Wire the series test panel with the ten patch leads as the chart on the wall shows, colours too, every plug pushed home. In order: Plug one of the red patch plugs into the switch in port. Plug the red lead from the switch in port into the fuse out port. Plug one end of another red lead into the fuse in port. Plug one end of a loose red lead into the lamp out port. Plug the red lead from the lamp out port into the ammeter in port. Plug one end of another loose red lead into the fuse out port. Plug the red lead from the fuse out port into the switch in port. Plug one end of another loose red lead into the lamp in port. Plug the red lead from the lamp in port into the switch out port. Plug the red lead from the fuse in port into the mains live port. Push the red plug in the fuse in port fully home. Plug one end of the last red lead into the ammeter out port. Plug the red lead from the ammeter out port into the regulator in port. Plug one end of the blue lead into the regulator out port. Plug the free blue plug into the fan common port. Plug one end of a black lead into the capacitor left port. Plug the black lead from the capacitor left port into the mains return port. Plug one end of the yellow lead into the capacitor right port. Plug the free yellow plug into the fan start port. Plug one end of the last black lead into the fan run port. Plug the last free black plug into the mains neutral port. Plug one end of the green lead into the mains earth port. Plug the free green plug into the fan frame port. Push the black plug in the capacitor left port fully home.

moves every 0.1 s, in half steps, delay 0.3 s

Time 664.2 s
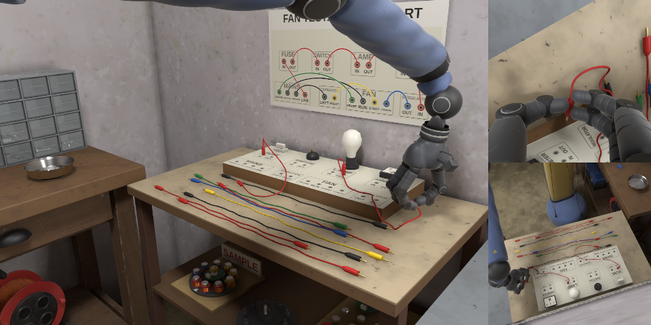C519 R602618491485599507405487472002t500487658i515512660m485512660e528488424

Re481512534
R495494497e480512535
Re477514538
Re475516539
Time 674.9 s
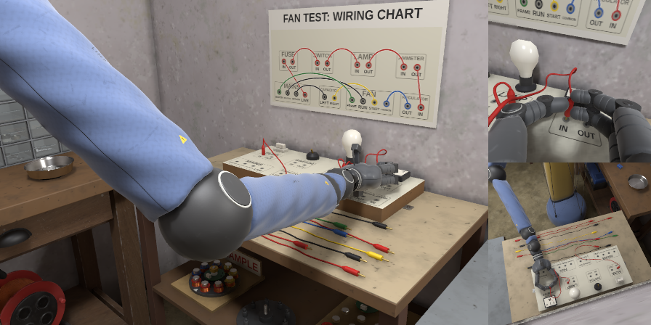C519 R591608532559517579581489442001t500487658i515511660m485512660e488561372

Rt500515491i500488493m500487493
Rt500516490i500487492m500485492
hold
Rt500516489i500486492
hold
R497502500501500502500
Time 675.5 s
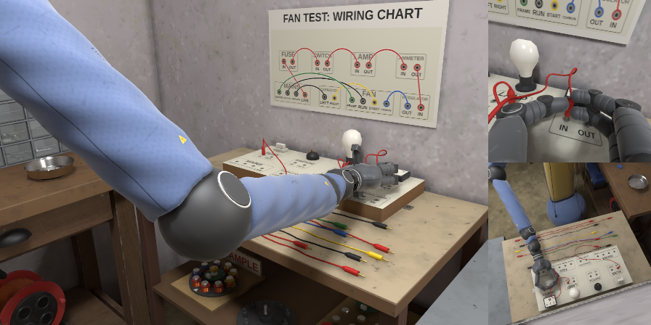C519 R591609532559517579581489442001t500488658i515510660m485512660e488561373

R496506501504500505500
R496510501
R496514501
R496512501
R496516501
R497516500
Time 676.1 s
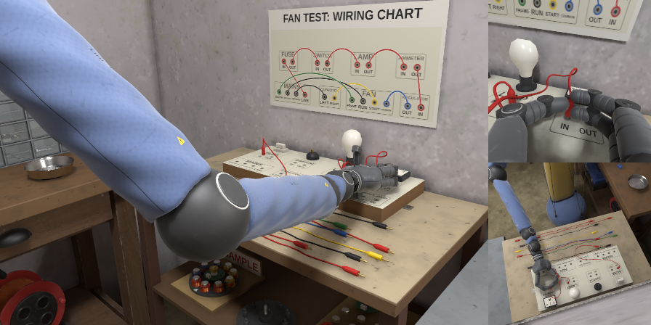C519 R591610532559517579581492442001t500488658i515510660m485512660e487561373

R496518498
hold
hold
R496504501e505496503
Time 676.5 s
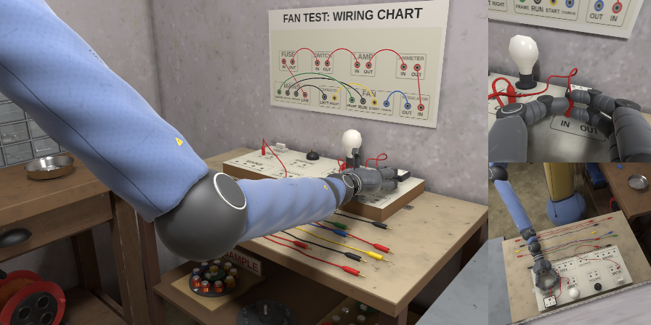C519 R591612532559516579581491442001t500488658i515510660m485512660e487562375

R496498501e506494500
R496496501
hold
hold
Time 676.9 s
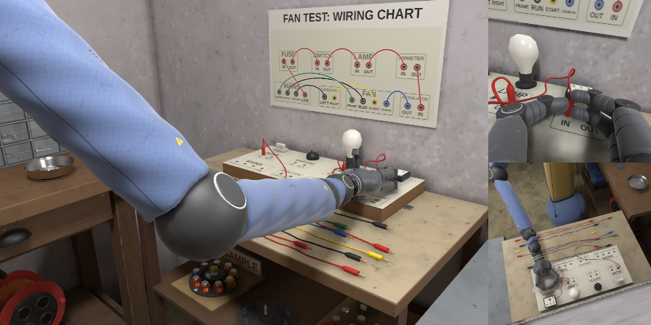C519 R591612532559517579581491442001t500488658i515510660m485512660e488561374

Rt500515490i500489493m500486492
Rt500506495i500496496m500494495
Rt500496500i500505500m500503499
Rt500493501i500508500m500506500
Rt500492501i500508500m500506500
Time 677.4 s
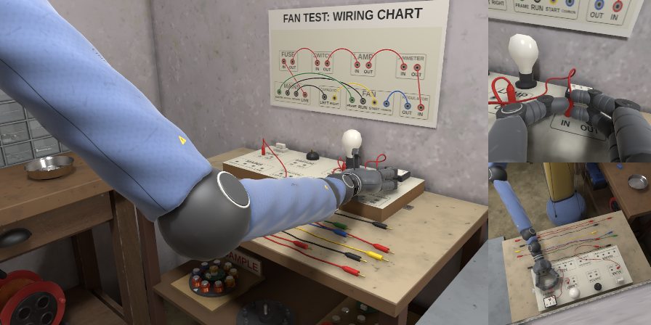C519 R591612532559517579581491442001t500488658i515510660m485512660e488561374

R499496498500500500500i500506500m500505500
Rt500498500i500502500m500502500
hold
Rt500501500i500499500m500499500
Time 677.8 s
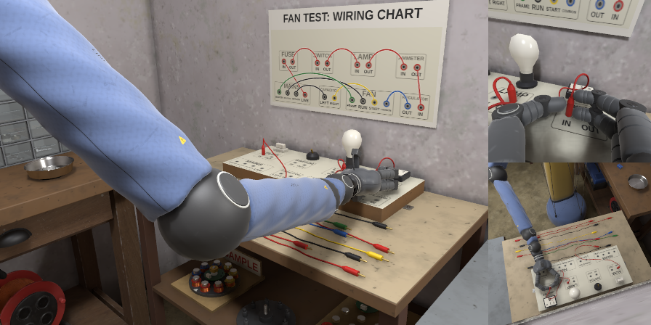C519 R591612533558517579581492442014t500481659i515518660m485518660e488561374

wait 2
R491494492
R483490483
R474482469
R468470459498500501500t500495500i500504500m500505500
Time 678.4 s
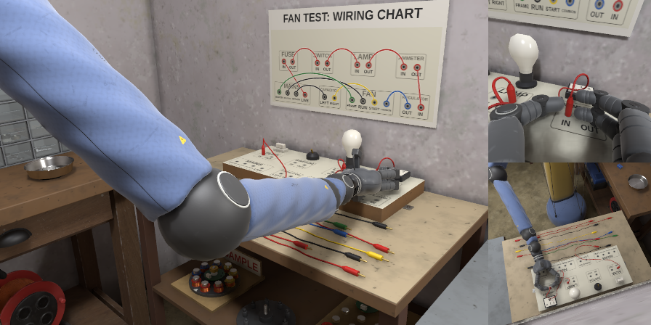C519 R591612532558517579581492442015t500480659i515519660m485518660e488561373

R466448456489500509500t500494500i500506500m500507500e520468428
R467430457482496515500t500494500e541444421
R471434462489484517500e543436427
R475448467500470516500e541434437
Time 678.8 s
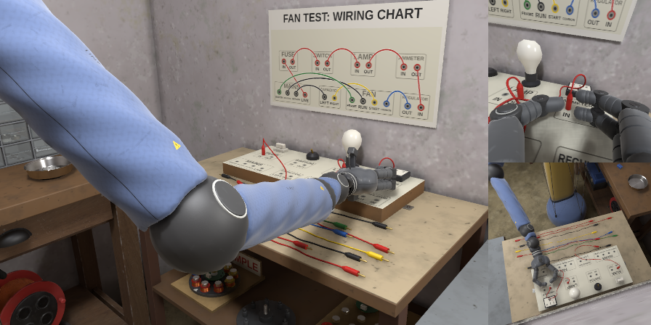C519 R585607525558520579581492442019t500478659i515520660m485520660e488558359

R476464468507454518500e544430447
R476478468510446521500e548430467
R476484465507442520500
R473488465503438516500
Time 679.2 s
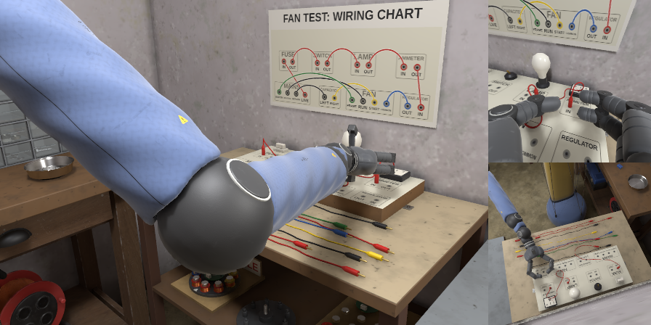C519 R579595517543530585589499455028t500474658i515524660m485525660e497544344

R469492460500438513500
R468492459498440510500e552450556
R471492462495446504500e546460571
R470494468494452502500e543460579
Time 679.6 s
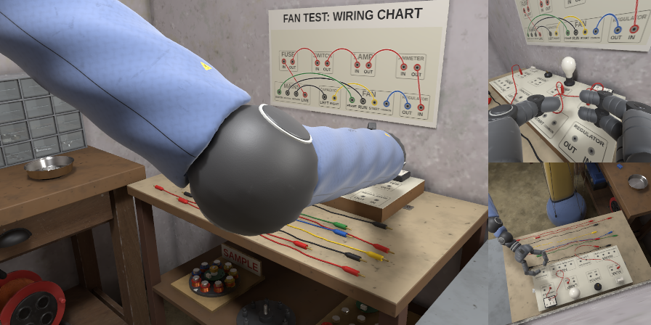C519 R572593510500529596599512497028t500474659i515525660m485525660e507531344

R470494470493458501500e545454582
R473492473492464496500
R474492475491466495500
R473496473488466495500
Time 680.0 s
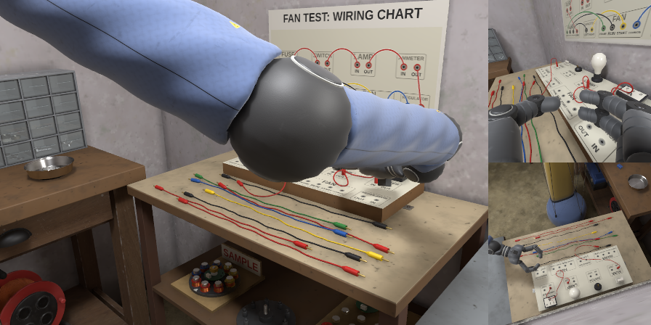C519 R565593501465531588594515532028t500474659i515525660m485525660e515523355

R470496470485466492500
R466496469481466490500
R458498462476462484500
R450500456468458477500
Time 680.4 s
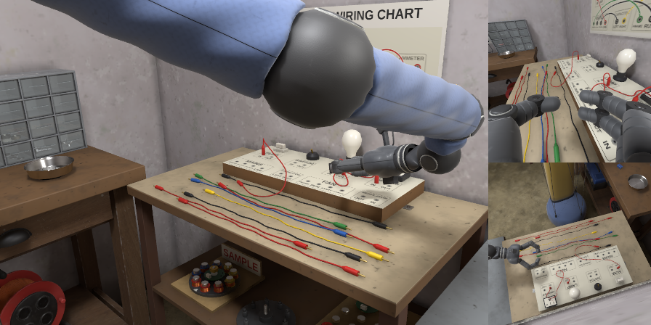C519 R559593495446539575584514553028t500474659i515525660m485525660e523511366

R445502453461460472500e527422545
R442506452459464467500e525422523
R445512453458472459500e521426506
R447516456457480455500e514446504
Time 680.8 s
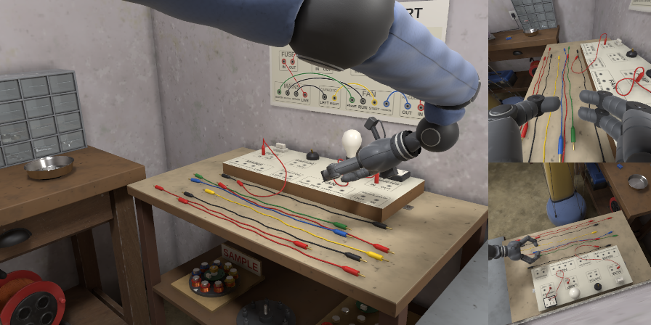C519 R552595487436556553571515569028t500474659i515525660m485525660e528500373

R449520462460486453500e506468500
R452524465465492449500e504482502
R453530466469498448500e501494502
R456534469475502445500e501504510
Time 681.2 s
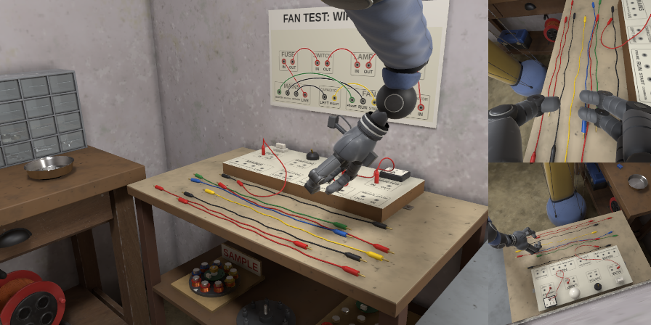C519 R540599476449584520561519577028t500474659i515525660m485525660e532485370

R464536476483502452500e500510518
R472532485489504462500
R481528490494504474500
R486524493496502483500
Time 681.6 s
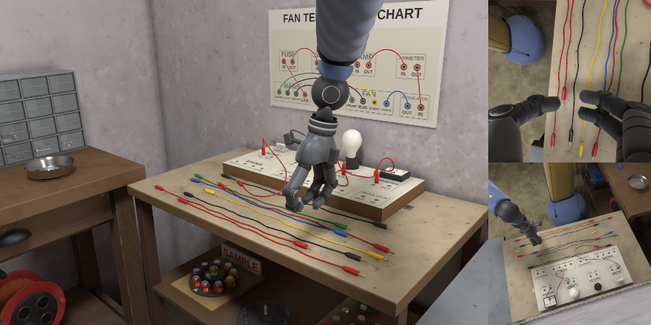C519 R531607467485599498566511575028t500474659i515525660m485525660e532482369

R493516495498500491500
R496510498
hold
R496500501
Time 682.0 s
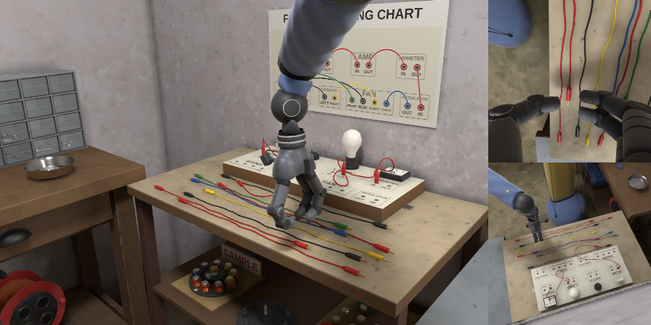C519 R528615465507599492569501573028t500474659i515525660m485525660e532486373

hold
hold
hold
R500516497500500497500t500507500i500495500m500495500
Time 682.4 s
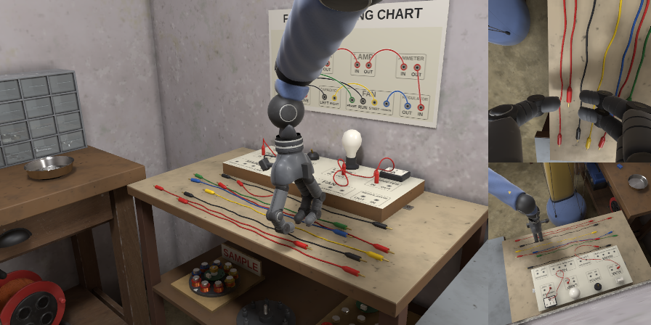C519 R528616465507599492568500573028t500474659i515525660m485525660e532486373

R503534495
R500536497
R497526500t500503500i500495500m500495500
R497520497t500498500i500499500m500499500
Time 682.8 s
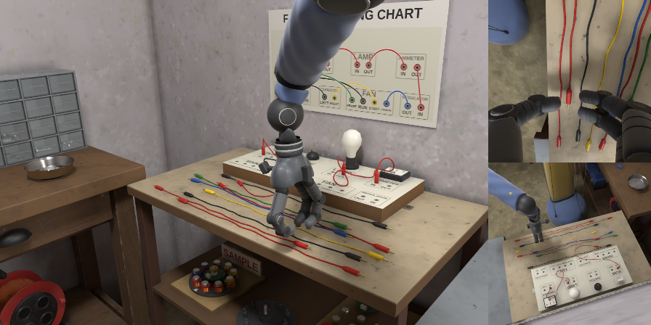C519 R528620464508599492568500573021t500478659i515521660m485522660e531488374

R499514498t500504497i500495498m500495498
R497510500t500500499i500499500m500499500
R497508500t500506497i500494498m500494498
R497504500t500500502i500500501m500500501
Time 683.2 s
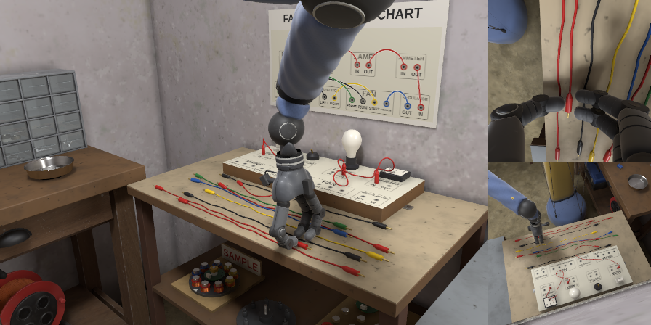C519 R529625464508599492568500573016t500480659i515518660m485519660e531490374

Rt500503499i500497499m500498499
Rt500506498i500494498m500495498
Rt500509496i500492497m500492497
Rt500500503i500499502m500499502
